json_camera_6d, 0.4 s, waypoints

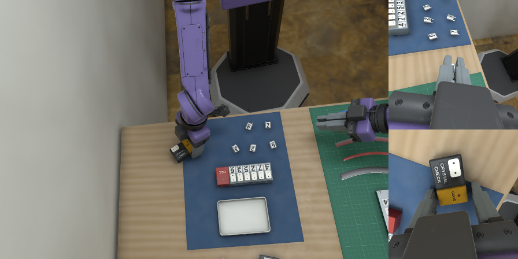R -12 43 950, -8 52 85, -54 -74 40, 59. L 334 -17 849, -70 5 71, 29 -89 35, 8. Camera 1680, -13 -40 -91
{"right": {"position": [-0.012, 0.043, 0.950], "rotation": [-0.835, 0.432, -0.340, -0.544, -0.738, 0.399], "gripper": 0.059}, "left": {"position": [0.334, -0.017, 0.849], "rotation": [-0.653, -0.452, -0.608, 0.289, -0.890, 0.352], "gripper": 0.008}}

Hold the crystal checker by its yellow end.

{"right": {"position": [-0.012, 0.042, 0.950], "rotation": [-0.837, 0.432, -0.336, -0.542, -0.738, 0.402], "gripper": 0.034}, "left": {"position": [0.334, -0.017, 0.849], "rotation": [-0.653, -0.452, -0.608, 0.289, -0.890, 0.352], "gripper": 0.000}}
